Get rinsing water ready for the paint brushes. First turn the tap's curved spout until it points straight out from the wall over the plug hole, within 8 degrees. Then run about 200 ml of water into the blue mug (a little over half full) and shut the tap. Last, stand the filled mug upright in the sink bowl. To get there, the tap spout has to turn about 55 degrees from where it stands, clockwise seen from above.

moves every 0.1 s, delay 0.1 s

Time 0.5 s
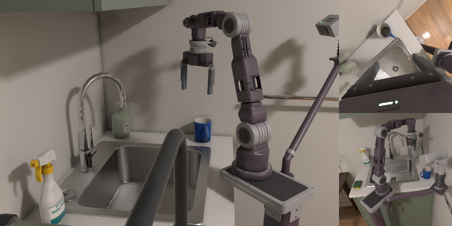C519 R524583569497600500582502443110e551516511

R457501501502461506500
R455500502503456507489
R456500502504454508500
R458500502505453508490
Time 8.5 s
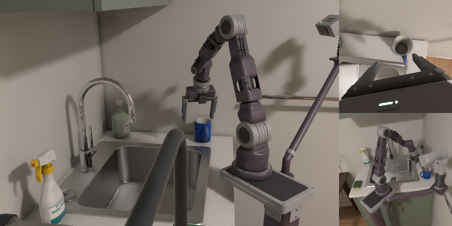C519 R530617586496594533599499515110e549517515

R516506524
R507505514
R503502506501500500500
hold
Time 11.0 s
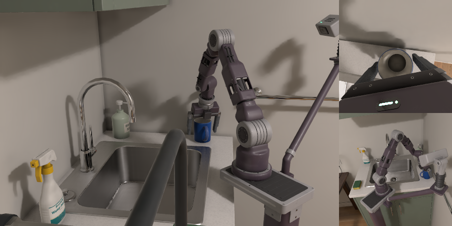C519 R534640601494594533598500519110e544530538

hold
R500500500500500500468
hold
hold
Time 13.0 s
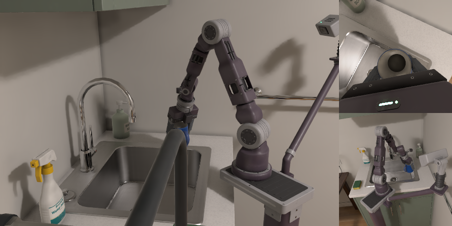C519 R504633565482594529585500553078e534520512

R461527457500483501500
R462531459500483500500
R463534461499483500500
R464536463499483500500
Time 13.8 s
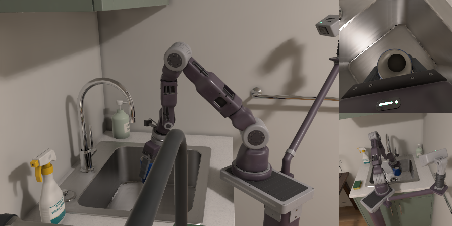C519 R475657536472594519554500584078e503538496

R477539476499490500500
R483535482499492500500
R488530487500495500500
R493524492500497500500
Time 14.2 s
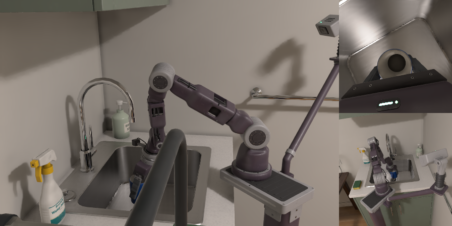C519 R466672526469594515543500591078e492552491

R496518497
R499510499e495509505
hold
R501500500
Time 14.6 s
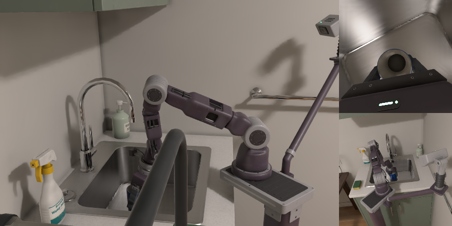C519 R464680524469594514540500592078e488560490

hold
R500499500
R500500500
R500502500
R500505500
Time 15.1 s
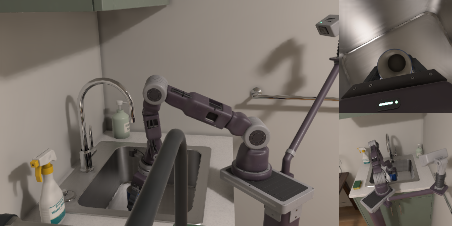C519 R464680524469594514540500592078e488560490

R500506500
R500506500
R500506500
R500499500
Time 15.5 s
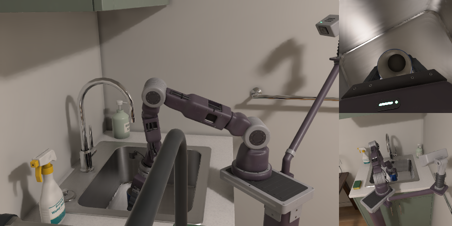C519 R464682524469594514540500592078e487562490

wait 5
R500500500500500500532
hold
hold
hold
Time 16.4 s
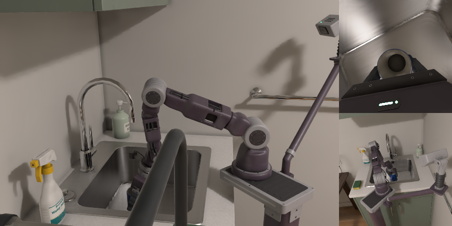C519 R464682524469594514540500592078e487562491

hold
hold
R501499500
R503492499
R506482497
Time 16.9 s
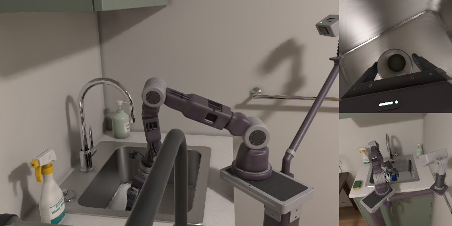C519 R464682524469594514540500592110e487562491

R509468496500499502500e517467504
R510458496500497503500e525458507
R505453499499495505500e529455512
R496454503499493505494
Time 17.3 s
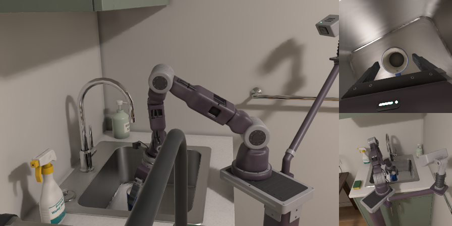C519 R467670523466593513538501592110e492552491

R484458513498493506500
R474462522498492507474
R469466533498491508500
R469470539499491508461
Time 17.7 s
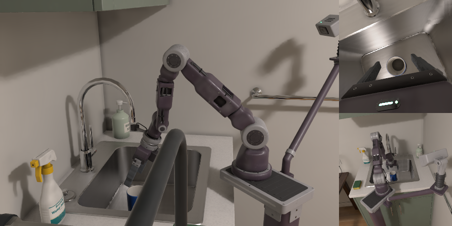C519 R462656527459591508530505595102e504538500

R469471542500491508500
R470470540500491507482
R471465534500491507500
R472459527501492507500
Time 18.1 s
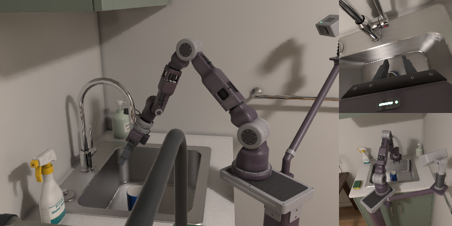C519 R451645542450587502518508598045e515535522

R469453519502492508500
R466453511501492507500
R461459502500493507500
R458469495500494506500
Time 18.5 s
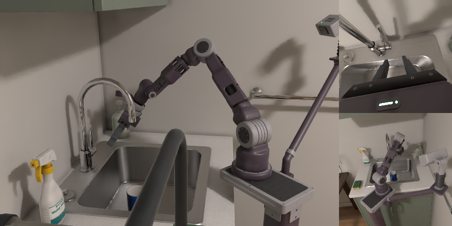C519 R438627550443582498506507600045e530539543

R456482492500495505500
R458491492500496503500
R464497494
R472499496500499502500
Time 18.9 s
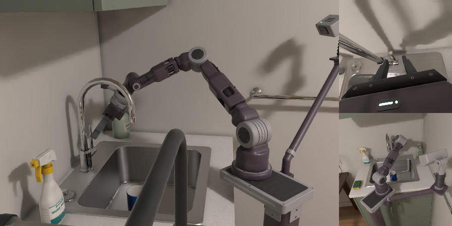C519 R424620549440579494500507600045e525548547

R482500498
hold
hold
R500500500500500500500
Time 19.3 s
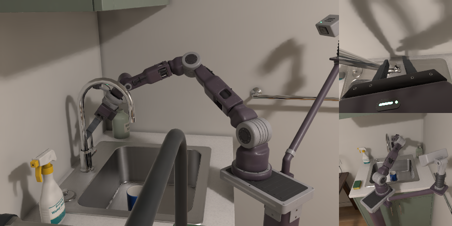C519 R417620548438579494499507600045e519552547

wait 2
R500500500500500500460
R500500500500500500460
R500500499500500500460
hold
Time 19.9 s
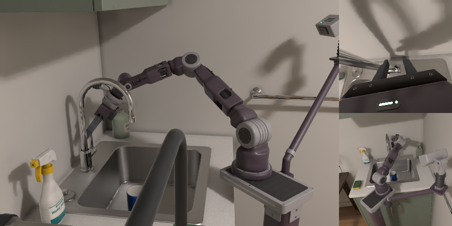C519 R417620548439579494499507600042e519552547

R500500500500500500469
R500500500
hold
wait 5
R503499500500500503500
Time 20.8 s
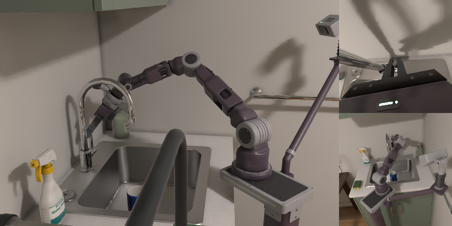C519 R417620547438579494499506600011e519552546

R508499499501500506500
R512500498501500510500
R516502496501500509500
R517506495501499507500
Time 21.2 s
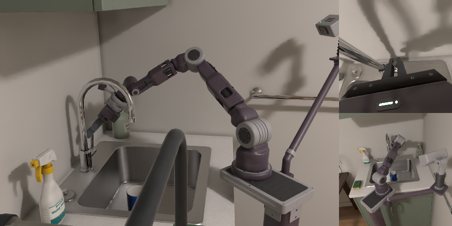C519 R418620547431572496498504600011e522547545

R517504496500500506500
R513503497
R509503498498501500500
hold
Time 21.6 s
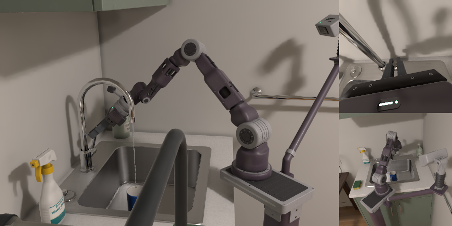C519 R422620547425566497498501600011e519537532

hold
R506502498
hold
hold
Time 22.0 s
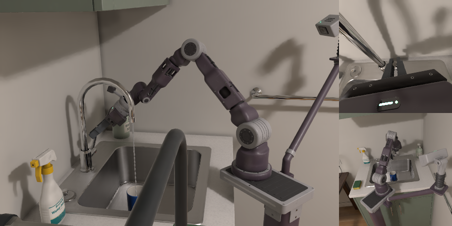C519 R422620547425566498498501600011e519537531

hold
hold
hold
hold
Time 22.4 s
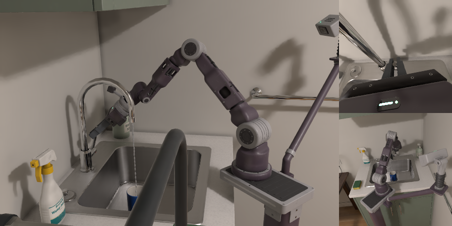C519 R422620547425566498498501600011e520537531

hold
hold
hold
hold
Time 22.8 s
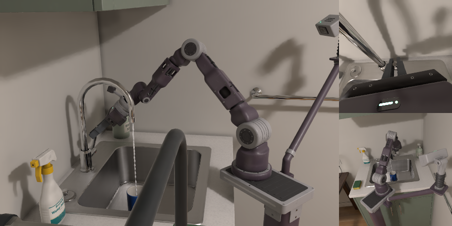C519 R422620547425566498498501600011e520537531

hold
hold
hold
hold
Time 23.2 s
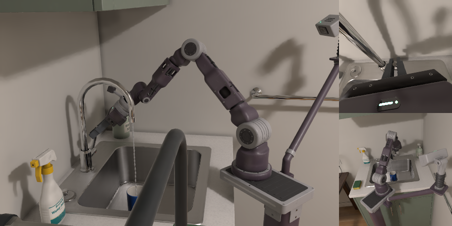C519 R422620547425566498498501600011e520537531

hold
hold
hold
hold
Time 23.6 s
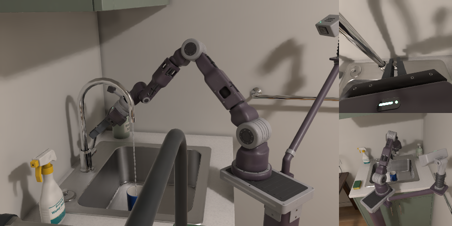C519 R422620547425566498498501600011e520537531

hold
hold
hold
hold
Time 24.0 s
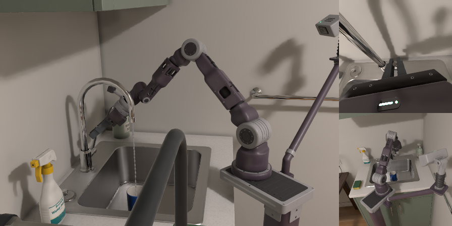C519 R422620547425566498498501600011e520537531

hold
hold
hold
hold
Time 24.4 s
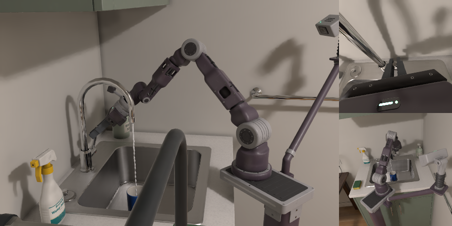C519 R422620547425566498498501600011e520537531

hold
hold
hold
hold
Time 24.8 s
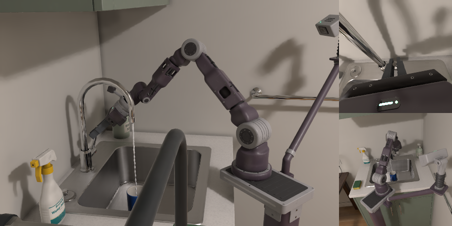C519 R422620547425566498498501600011e520537531

hold
hold
hold
hold
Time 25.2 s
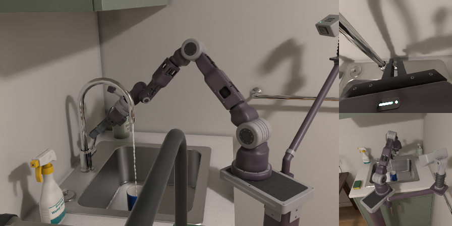C519 R422620547425566498498501600011e520537531

hold
hold
hold
hold
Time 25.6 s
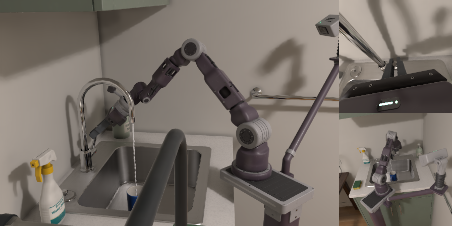C519 R422620547425566498498501600011e520537531

hold
hold
hold
hold
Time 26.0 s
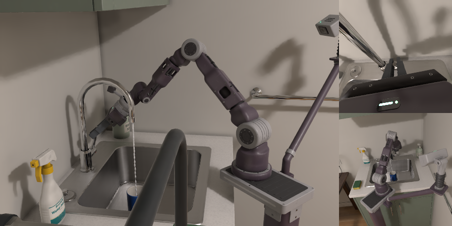C519 R422620547425566498498501600011e520537531

hold
hold
hold
hold
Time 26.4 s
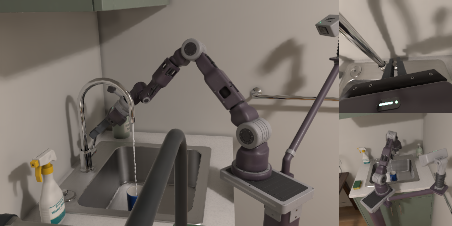C519 R422620547425566498498501600011e520537531

hold
hold
hold
hold
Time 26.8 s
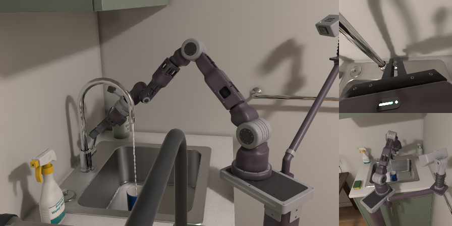C519 R422620547425566498498501600011e520537531

hold
hold
hold
hold
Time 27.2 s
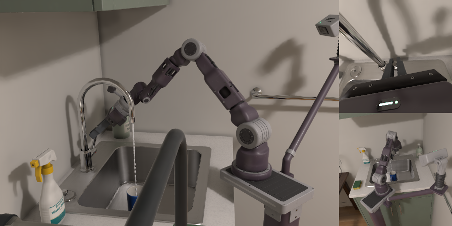C519 R422620547425566498498501600011e520537531

hold
hold
hold
hold
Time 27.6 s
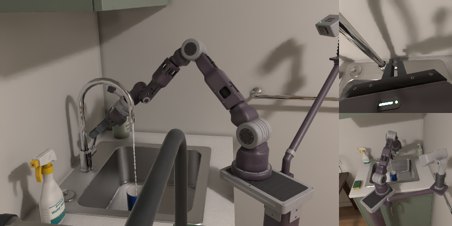C519 R422620547425566498498501600011e520537531

hold
R504503497
R502506495497499495500
R497504497497499493500
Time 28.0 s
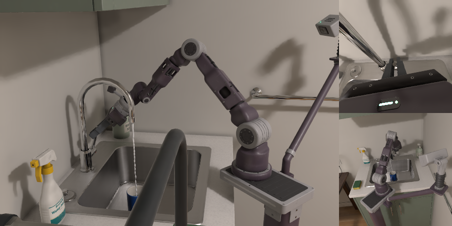C519 R422620547425566498498501600011e520537531

R491503497496499491500e515538557
R487500500496500491500e510551560
R484499503496500493500e497548540
R483499502496500494500
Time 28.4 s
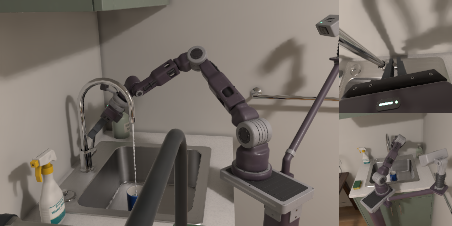C519 R421620547435576497499503600011e524547546

R483500502496500496500
R485501502497500498500
R488501501
hold
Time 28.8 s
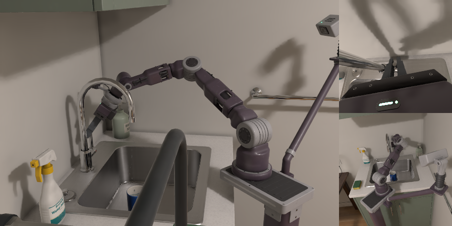C519 R417620547440580494499506600011e519557550

hold
R494501501
hold
R500500500500500500500
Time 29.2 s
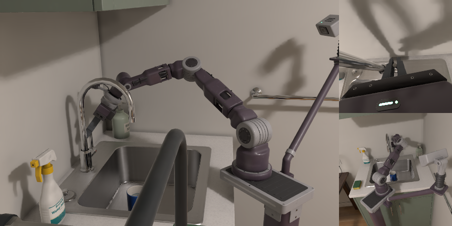C519 R416620547440580494499506600011e519557550

hold
hold
hold
hold
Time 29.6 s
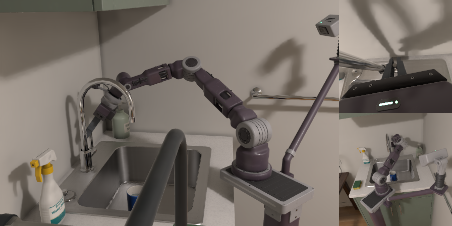C519 R416620547440580494499506600011e519557550

hold
hold
hold
R500500500500500500534
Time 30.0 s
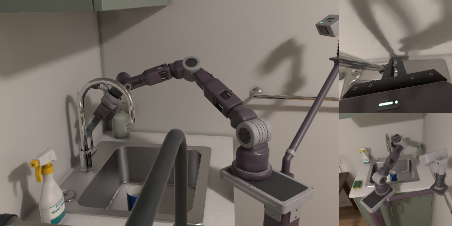C519 R416620547440580494499506600011e519557550

hold
hold
hold
hold
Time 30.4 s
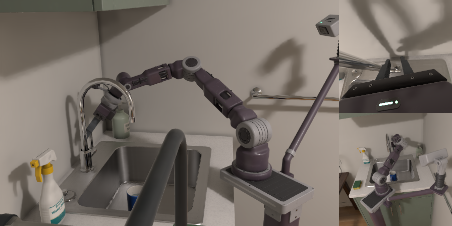C519 R416620547440580494499506600044e519557550

hold
R502500500
R509501501499500500500
R519501503
